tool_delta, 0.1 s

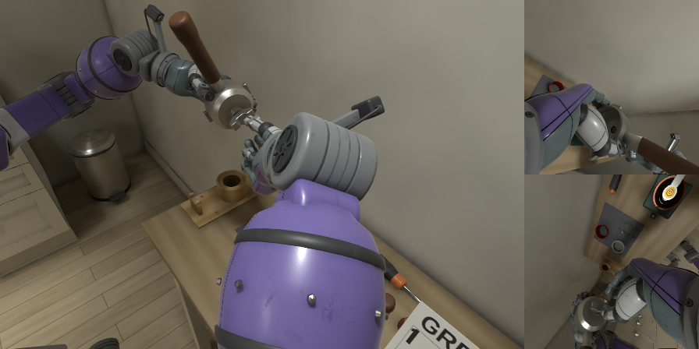R -15 280 404, -46 0 89, 13 99 7, 23, tips 15 27 125, 24 66 125, 7 66 125, -10 40 66. L -56 270 487, 47 -4 -88, -78 -48 -39, 64, tips 14 -11 124, 21 -88 125, 4 -91 125, -13 -86 122. Base. Camera 646, 0 66 75, 100 1 0

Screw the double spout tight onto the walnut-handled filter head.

R499500503500500494499t500500500i500500500m500500500r500500500 L501501500500500500485t507450483i498530495m502518497r502508500 B500500500
